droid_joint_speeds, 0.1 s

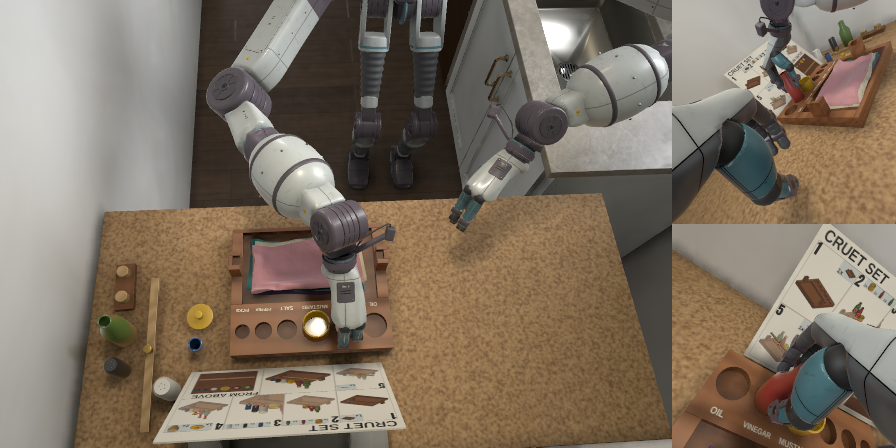R joints 96 36 -55 79 48 -75 34, 944 -231 108, 1 1 -100, 100 1 1, 39, tips 21 26 153, 30 85 155, 5 85 154. L joints 133 50 -113 121 48 -33 57, 710 40 132, 23 -19 -95, -72 62 -30, 40, tips 21 -28 153, 30 -88 155, 6 -88 154. Torso joints 437. Base. Camera 1215 -303 1214, -40 4 -91, 3 100 3

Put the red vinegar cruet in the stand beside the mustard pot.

[-0.02, 0.00, 0.00, 0.00, -0.01, 0.01, 0.00, 0.79, 0.000, 0.000, 0.000, 0.000, 0.000, 0.000, 0.000, 0.000, 0.000, 0.00, 0.00, 0.00, 0.00, 0.00, 0.00, 0.00, 0.67, 0.000, 0.000, 0.000, 0.000, 0.000, 0.000, 0.000, 0.000, 0.000, 0.000, 0.000, 0.000, 0.00]
